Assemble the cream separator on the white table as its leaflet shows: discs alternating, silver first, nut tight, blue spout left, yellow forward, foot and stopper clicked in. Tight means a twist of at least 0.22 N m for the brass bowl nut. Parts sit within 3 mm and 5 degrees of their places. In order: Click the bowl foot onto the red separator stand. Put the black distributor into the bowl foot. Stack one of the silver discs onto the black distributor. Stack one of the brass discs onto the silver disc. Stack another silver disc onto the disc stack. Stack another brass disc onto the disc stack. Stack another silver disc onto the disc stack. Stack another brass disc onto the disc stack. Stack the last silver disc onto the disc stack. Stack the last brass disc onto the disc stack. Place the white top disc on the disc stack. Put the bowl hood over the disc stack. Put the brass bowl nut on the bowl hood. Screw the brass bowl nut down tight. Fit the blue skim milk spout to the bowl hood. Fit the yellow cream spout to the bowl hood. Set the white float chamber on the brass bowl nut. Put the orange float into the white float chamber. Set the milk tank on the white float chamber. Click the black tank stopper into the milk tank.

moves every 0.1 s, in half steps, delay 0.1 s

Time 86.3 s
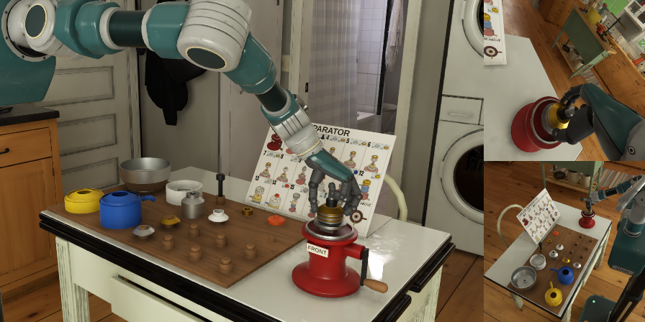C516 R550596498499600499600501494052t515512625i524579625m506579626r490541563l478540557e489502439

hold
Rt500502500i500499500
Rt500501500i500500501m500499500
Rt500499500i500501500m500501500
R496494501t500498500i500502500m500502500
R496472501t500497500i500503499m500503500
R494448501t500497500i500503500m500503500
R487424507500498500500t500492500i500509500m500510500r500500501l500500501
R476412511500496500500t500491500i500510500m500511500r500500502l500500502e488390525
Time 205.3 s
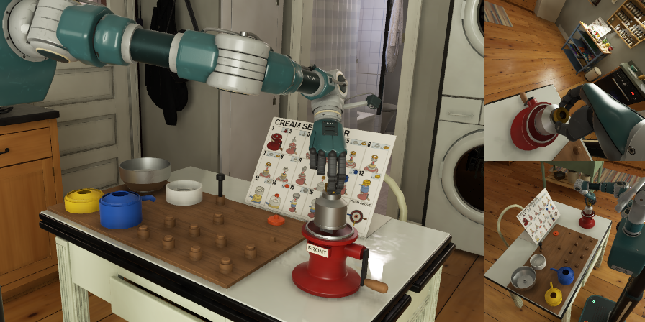C516 R551582499501600501493501400026t514525624i524566625m507566625r490542556l478542551e497516463

R493500497500566502500
R493500497500540502500t503519495m499493498r499501500
hold
hold
R493500497502502500500t502517496i499495499m500494498
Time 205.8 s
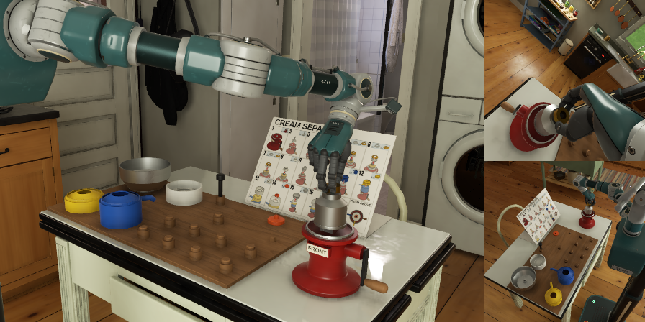C516 R551582498500600499445499417026t514525624i524565624m506566625r490543556l478542551e499518472

Rt501508498i500498499m500498499
R494500499500482500500t499500500i500501500m500501500
R494500499500456500500t500499500
R496500499502426500500t499499500i500502500m500502500
R498500498502404500500t499499500i500503500m500503500e494478448
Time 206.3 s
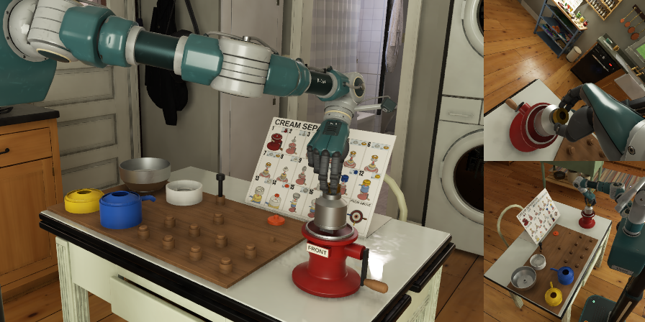C516 R551582498500600499457500410029t515522624i524566624m506566625r489543556l478542551e498518470

R496500501500396500500t499498499i500504500m500505500
R496498503500394500500t500497500i500506501m500507501r501498503l501498504
R496500501500394502500t500497500i500505501r501497504l500499503
R498498498502394500500t500499500r500498506l501498506
R498498498502396500500i500502500l500499503
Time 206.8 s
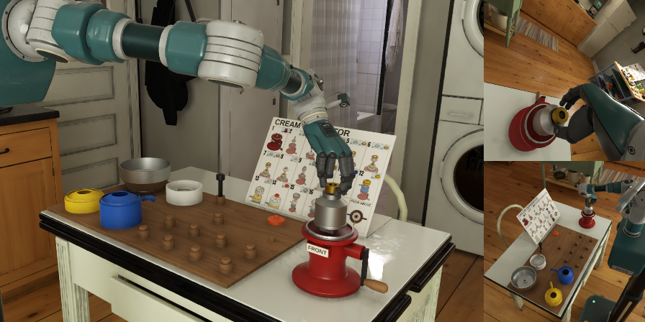C516 R550582498500600499557500418041t515518624i524573625m506574626r490540559l478540554e495511452

R496498499500396500500l500500503
R496498501502394500500i500501500r500500502l500500502
R496496501502396500500r500500502
R496496501502402500500r500500502
R494496501502410500500r500500502l501500501
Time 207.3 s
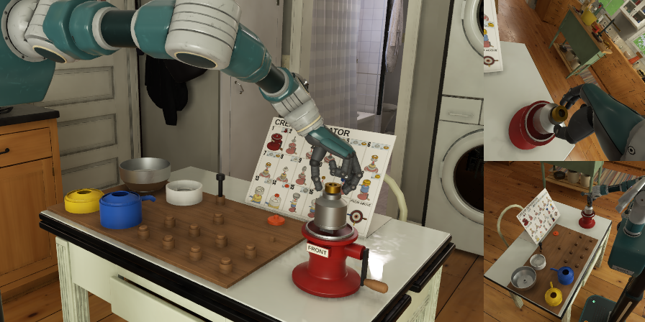C516 R550583498499600499600501502041t515518624i524575625m506574626r490540564l478540558e485501433

R496496501504422499500m501501500
R500494502504438499500
R500494502502450500500l500499501
R498496502502452500500e500506498
R498498500502452500500
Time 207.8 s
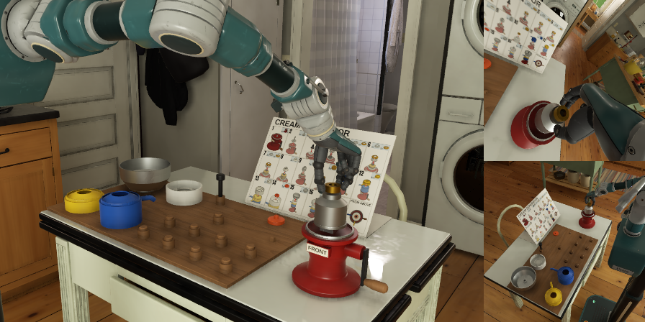C516 R549582498499600499582501557042t515518624i524575625m507575626r490540566l479539559e480496428

R498498500502452500500
R496500501500450500500
R496498503500450498500
R496496503500450498500
R496496503502448500500
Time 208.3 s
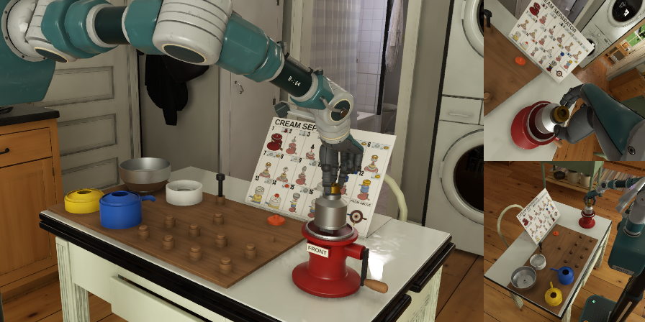C516 R550583498500600499544501590042t515518624i524575625m507575626r490540566l479539560e481499429

R496498503502452500500
R496498501500470500500
hold
hold
Ri500499500m500499500
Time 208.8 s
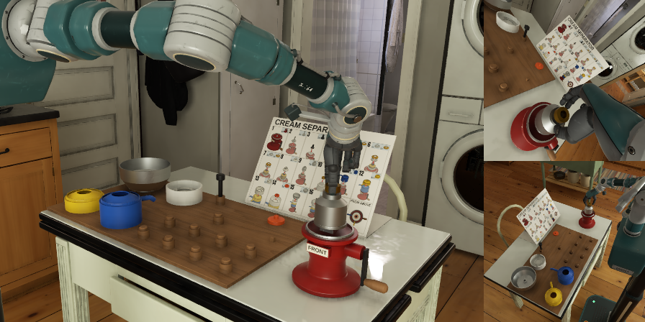C516 R550582498500600500518500598042t515518624i524575625m507575626r490540566l479539560e484502432

R496498499500502500500t500506501i500495500m500494500
R498498500500504500500t500510501i500495500
R498498500500506500500t500505500i500495500m500494499
R496498501500506500500t500505500i500495500m500494500
R496498499500506500500t501504499i500498500m500497499
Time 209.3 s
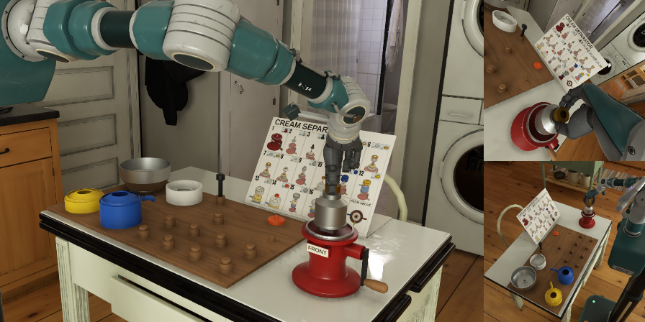C516 R550582498500600500521500598030t515525625i524570625m507570626r490540566l479539560e484502432

R496498499500510500500t501510498i499497499m499496498r500501498l500501498
R495500497500528500500t502515496i499495498m499494497r500500497l501500497
R495498497500544498500l501501497
R496498499500548498500i499493499m500492498r500500497l501501497
R498498498500548500500t502514496i499492498m500490497r500500497
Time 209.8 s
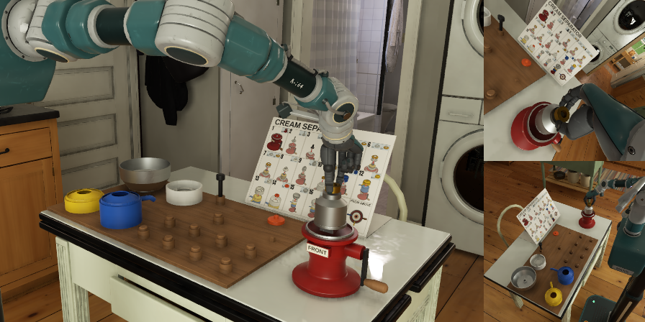C516 R549583498500600500544500590027t515528624i524569625m506570625r490540563l479539557e482500429

R498496498500548500500t502516496i499490498m500489497l500500498
R498498498500550500500t501517495r500500497l500500498
R498498498500550500500l500500498
R496498499500550500500r500501497l500501498
R497498496500550500500
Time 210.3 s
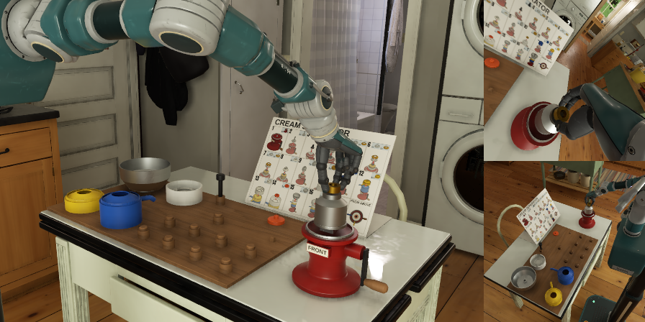C516 R549583499500600500576500565026t516528624i524569625m506569625r490540559l479540554e480495428

R497500496500552500500e504520501
R497500496498566500500r500501499l500501498
R497500494498584500500
R499502494500596500500
R499502494500602500500t499517495r500501499
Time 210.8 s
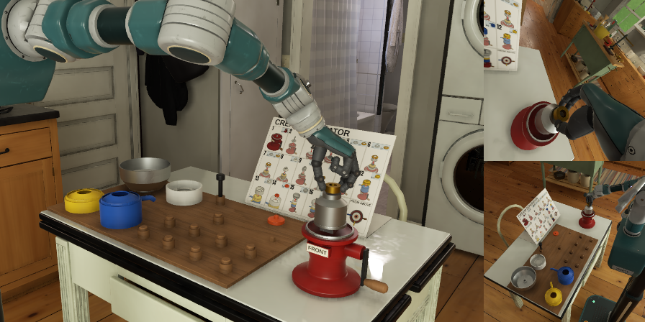C516 R550582499500600501600500502026t517527624i525569625m506568625r490542557l478542551e483499431

R499502496498604502500
R499502496498604502500
R497502496498602502500
R495502497498602502500t499519495i498493498m500493498r499501500
R495502497498604502500e530530582
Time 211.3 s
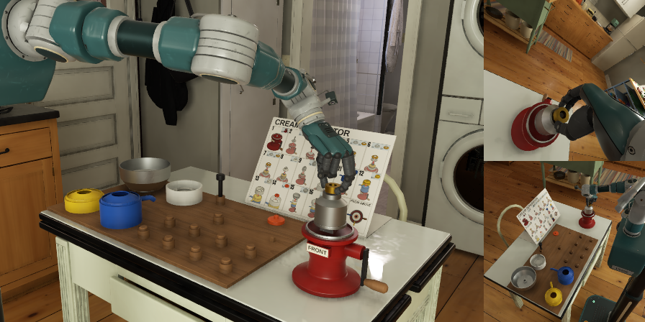C516 R551582499501600501559500420026t516525624i524567625m506567625r490542556l478542551e493509447

R495502495498604502500
R493502497498602502500
R493502495501602504500
R491502496501590504500
R491502498500570502500
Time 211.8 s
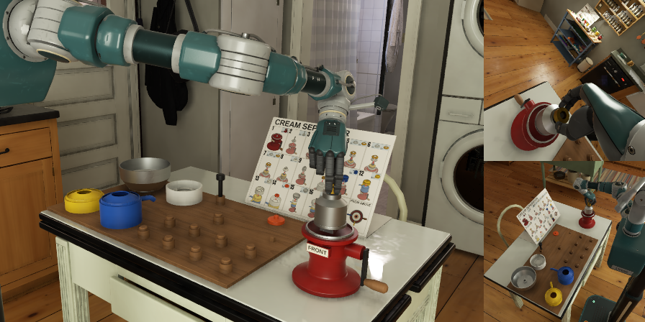C516 R551582498501600500469500405026t514525624i523566625m507567625r489543556l478542551e498516466

R491502498500542502500
R491502498500518502500
hold
hold
R491502498500502500500t501514496i499496499m500496498
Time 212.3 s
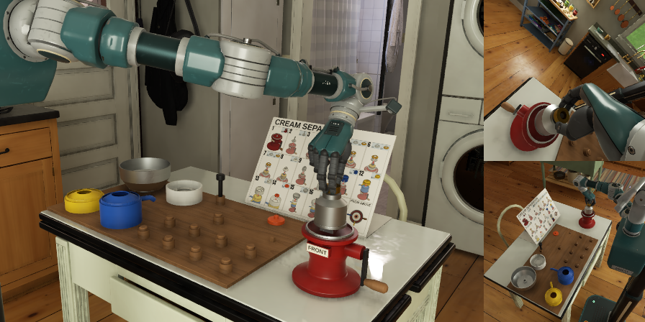C516 R551582498500600500444500417026t514525625i523566625m507566625r489543556l478542551e499519472

R491502498500500500500t500504500i500499500m500499500
R492502500502482502500t500499500i500501500m500501500
R494500499502456502500i500502500m500502500
R496500499500426500500t500500499i500503500m500503500e498482466
R496500501500404500500t500499499i500503500m500503500
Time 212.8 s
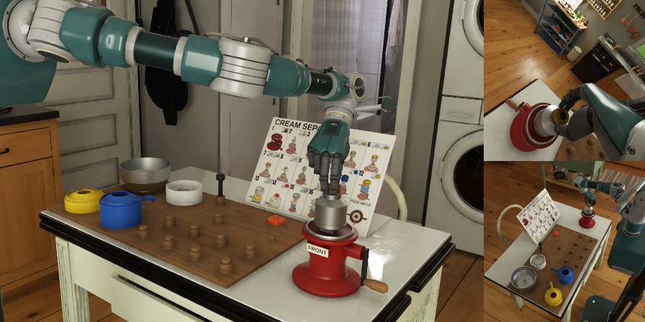C516 R551582498501600500464500407031t514521625i523567625m507568625r489543556l478542551e498518469

R494500501500396502500t500496499i500506500m500507500r500499502l500499501
R494500501500394502500r500498503l500499504
R496498501502394500500t500498500i500504500r501497505l501498506
R498498500502394500500t501501500r500499506l500500504
R498498498500396500500i500501500l500500502
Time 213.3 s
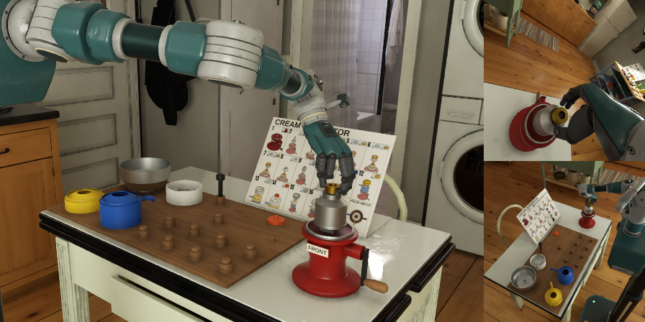C516 R550583498500600500549500413042t514517624i523573625m507575625r490541559l478540554e494511452

R496498499500396500500r500500504l500500502
R496498501502396500500r500500502
R496498501502396500500r500500502
R494496501502402500500r500500501l501500501e464470450
R494496501502410502500
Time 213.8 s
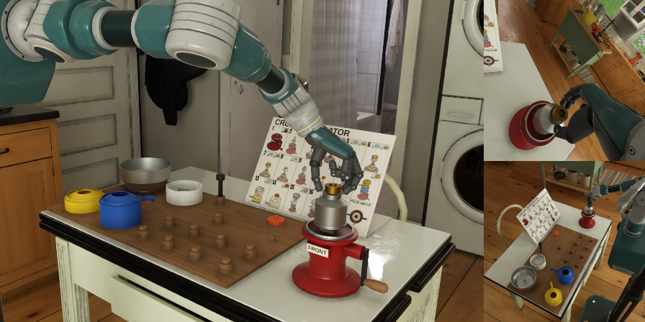C516 R550583498500600499600500502041t515519624i523574625m507575625r490541565l478540558e485501433

R498496502502422500500l501500501
R500496500504438499500
R498496500504450499500l500499501
R498496500502452500500
R498496502500452500500
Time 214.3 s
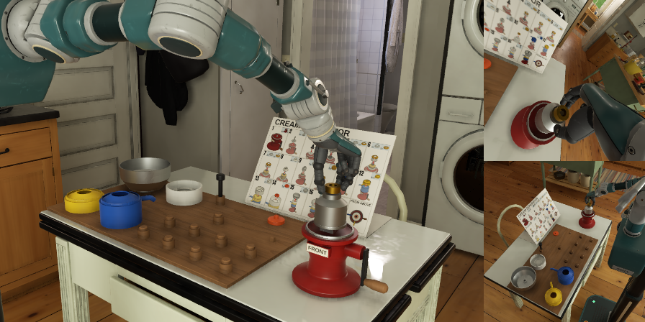C516 R549583498500600500579501561041t515519624i523574625m507575625r490540566l479539559e480497428

R498498502500452500500
R496500501500452500500
R496498503502452500500
R496498501502450500500
R496498503502448498500
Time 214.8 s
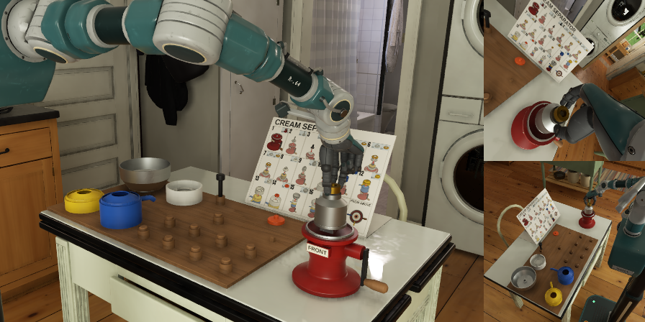C516 R550583498499600500545500589041t515519624i523574625m507575625r490540566l478539559e481499429

R496496503500452498500
R496496501500470500500
R496498501500488500500
hold
hold
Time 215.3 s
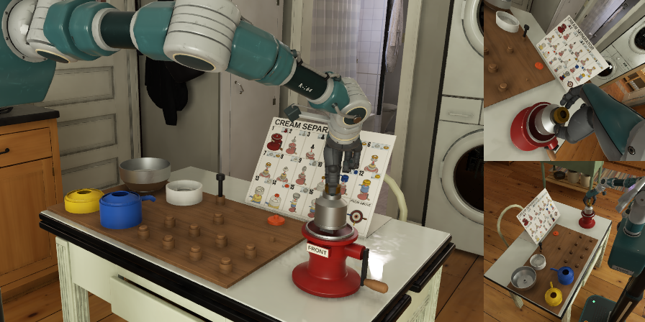C516 R550583498500600500518500598041t515519624i523574625m507575625r490540566l478539559e484502432

hold
R496498501500502500500t500505500i500496500m500495500
R496498501500504500500t500510500i500491500
R496498499500506500500t500504500
R496498499500506500500t500503500i500497500m500495500
R496498499500506500500t500498500i500502500
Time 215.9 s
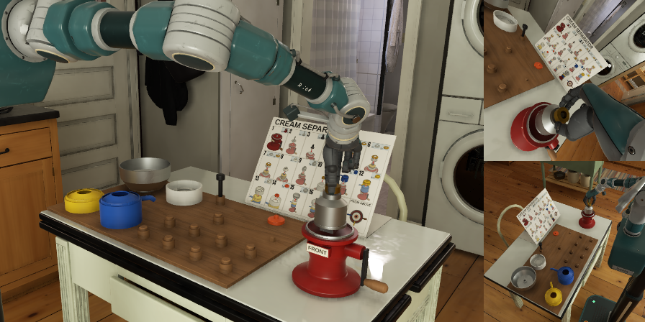C516 R550583499500600500520500598029t515525624i524568625m507571625r490540566l478539559e484502432

R496498499500510500500t500499500i500501500m499500500
R498498498500526500500t501506499i500496500m499498499r500500499
R497498496500544500500t501512498i499493499m499495498r500500497l501500497
R496498499500548500500t501510498i499494499m500495498
R496498499498548498500t501510498i499494498m500494498r500500497
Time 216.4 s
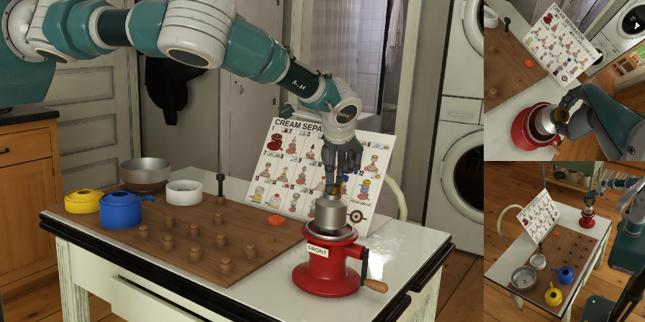C516 R550583499500600500540500592027t515526624i524568625m506570625r490540565l479539559e482500430

R498498498498548498500t502511497i499493498m500493498r500500497l501501497
R498498498500548500500t502513496i499491497m500492497
R497498496500548500500t502514496m500491497r500500497
R497498496500550500500i498491498r500501497l500500498
R497498496500550500500l500500498
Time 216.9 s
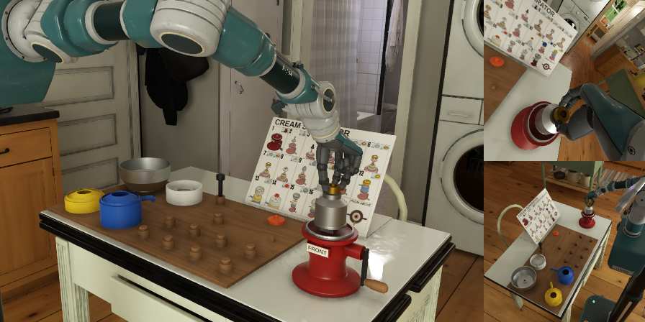C516 R549583499500600500576501566026t515528624i524568625m506569625r490540560l479540554e481496428

R497498496500550500500r500501497l500500498e504518501
R497500494500566500500
R497502494500586500500
R497502494498600500500t499514496r499501499l500501499
R499502496498604500500
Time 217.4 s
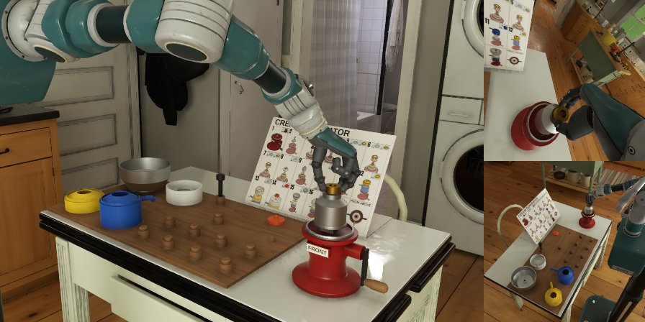C516 R550583499500600501599500513026t517528624i524568625m506569625r490541557l479540552e483499431

R499502496498604500500
R497502494498604502500m500494498r500501499l500501500
R497502494498602502500
R495502497498602502500e533536579
R495502497498604502500
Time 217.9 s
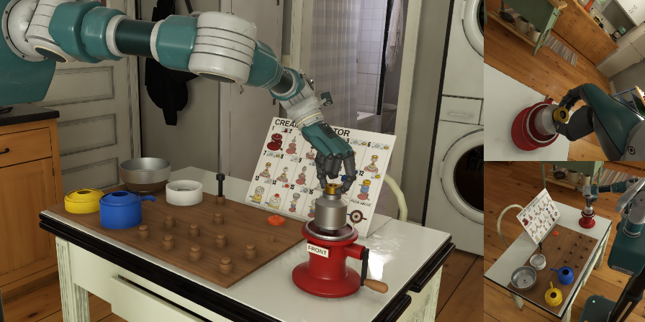C516 R551583499501600501567500425026t516526624i524566625m506567624r490543556l478542551e493509447

R493502497498604502500
R493502495498602502500e518524576
R493502495500602502500
R491502498500590502500
R491502498500568502500t501518495i499495498m500496499
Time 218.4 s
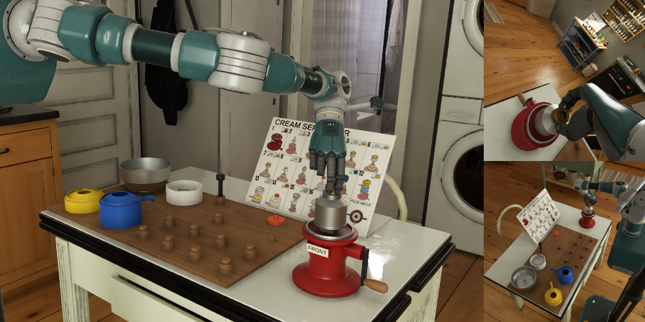C516 R551583498501600500476500403026t514525624i524565625m506567624r490543556l478542551e498516466

R491500498500542502500
hold
hold
Rt502517496i499495499
R492502500500504502500t501508499i500498500m500498500
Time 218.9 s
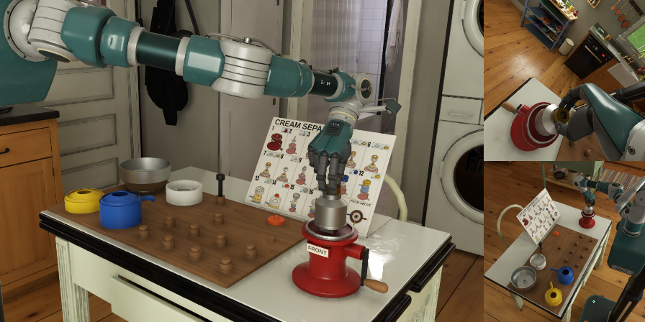C516 R551583498501600500445500417026t514525624i524565624m506567624r490543556l478542551e499518472

R492500500500502502500t499500500i500501500m500501500
R492500500502480502500t500499500
R494502499502456500500t500499500i500502500m500502500
R496500499502428500500t500499499i500503500m500503500
R496500501500404500500t499499499i500504500m500504500
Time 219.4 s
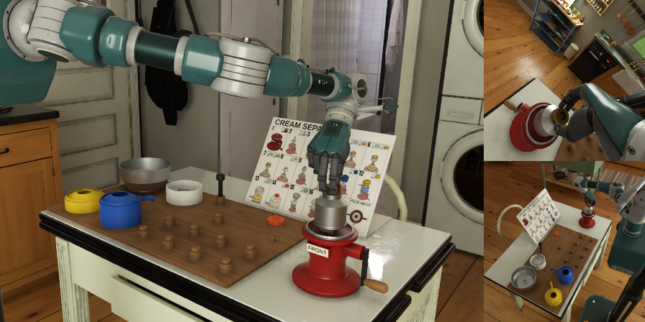C516 R551583498501600500457500410031t515521624i524566624m506568625r490543556l478542551e498518469

R496500501500394500500t498498499i500504500m500504500
R496498501500394500500
R496498501500396500500t499499500
R498498500500396500500t501500500i500502500m500502500r500500503l501498502
R498498498502396500500t501500501i500503501r500499504l501497503
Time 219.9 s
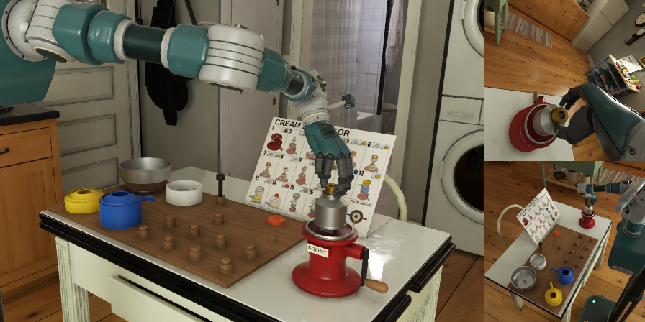C516 R550583498500600499540499408038t514519623i524571625m506573625r490543556l478542551e494512452

R496498499502396500500r500498507l501498506
R496498499502396500500m500501501r500499504
R496496501502396500500i500501500r500501504
R496496501502402500500r500500502l500500503e464472450
R496496501502410500500r500500502l500500502
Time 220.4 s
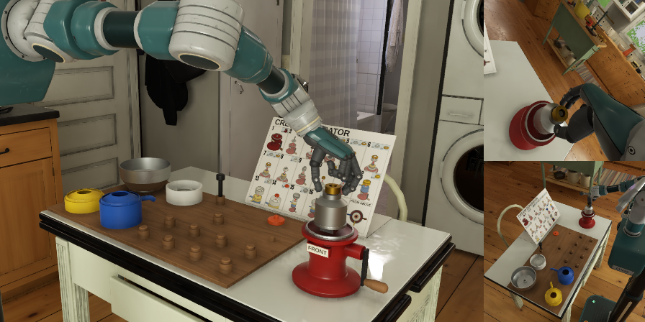C516 R550583498500600499600500493041t514518624i524574625m506575625r490541563l479539557e485501433

R498496500502424500500l500500502
R500496500502440500500r500499501
R500496502502450500500r500499501
R498496502502452500500
R498496500502452500500
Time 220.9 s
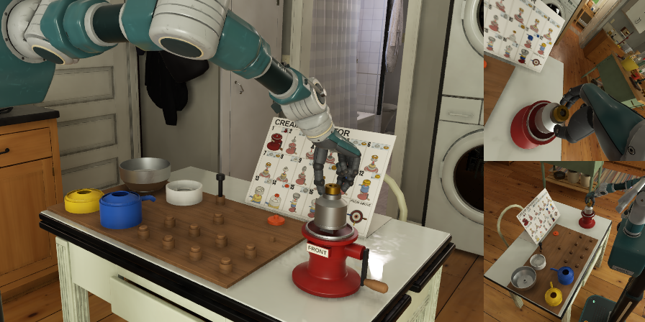C516 R549583498500600499582501557041t514518624i524575625m506575626r490541565l479539560e480497428

R498498500500452500500r500500501
R496500501500452500500
R494498503502450500500
R494498503502450500500
R496498503500450500500
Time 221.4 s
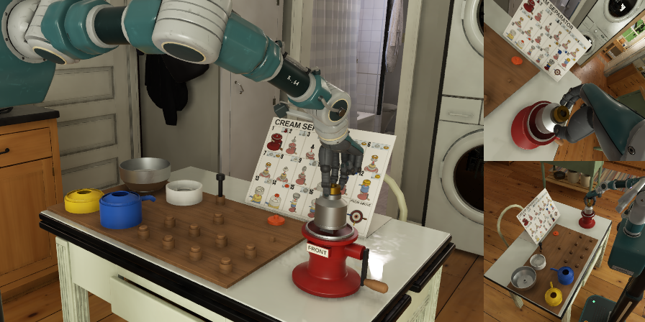C516 R550583498500600500549500587041t515518624i524575625m506575626r490540566l479539560e481499429

R496498501500452500500
R496496501500468498500
hold
R496498501500498500500
hold
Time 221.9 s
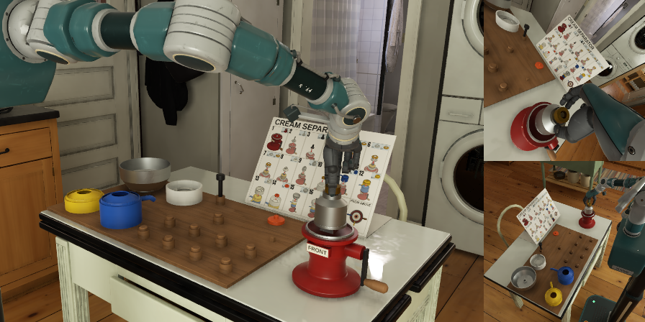C516 R550583498500600500518500598041t515518624i524575625m506575626r490540566l479539560e484502432

hold
hold
R496498499500502500500t500505500i500495500m500494500
R496498499500504500500
R496498501500506500500t500505500i500495500m500494500
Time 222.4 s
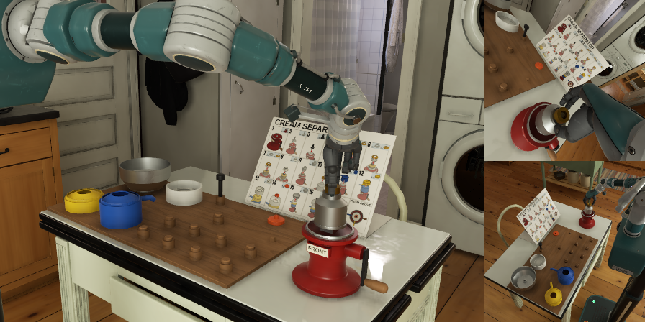C516 R549583498500600500519500598037t515521624i524573625m506572626r490540566l479539560e484502432

R498498500500506500500t500504500i500495500m500499500
R498498498500506500500t500504500i500495500
R496498499500510498500t500504500
R496498499500526498500t501505499i499498499m500495498r500500499l500500499
R498498498500544500500t502511497i499495498m500492497r500500497l500500497
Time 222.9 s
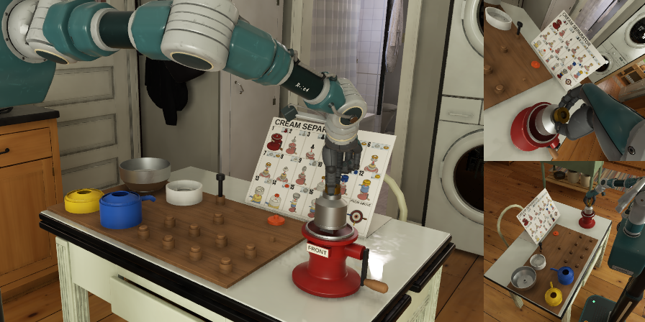C516 R549583499500600500527500596029t514525625i524568626m506570626r490540566l479539560e483502432

R498498498500550500500t502516496i499492498m500490497l501500497
R498496498500548500500t502516495i499491498r500500497
R498496498500546500500m500490497r500500497l501501497
R497496496500548500500
R497496496500548500500r500500497
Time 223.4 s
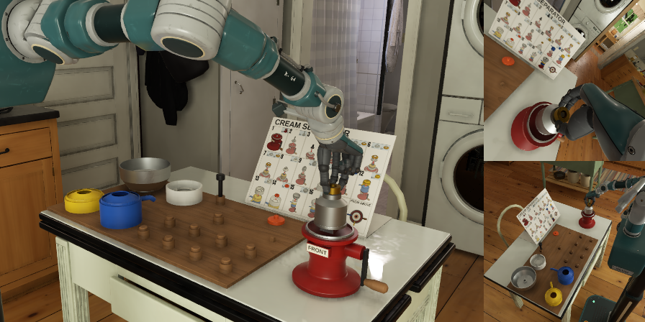C516 R549583499500600500563500578026t516527624i525567625m506569625r490540562l479539556e481497429

R497498496500548500500t500515496r500500497l500500498
R497498496500550500500
R497498494498550500500r500501497l500500498e504516501
R497500494498562500500
R497500494498584500500
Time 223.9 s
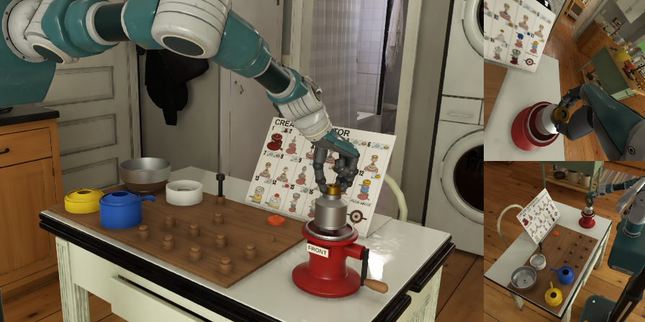C516 R550583499499600500593500538026t516527624i525568625m507569625r490541558l479540553e481496429

R497500493498600500500r499501499l500501499
R499500494498604500500
R499502494498604500500
R497502494498604502500t498516495m499492497r500501499l500501499
R495500495498604502500e539538576
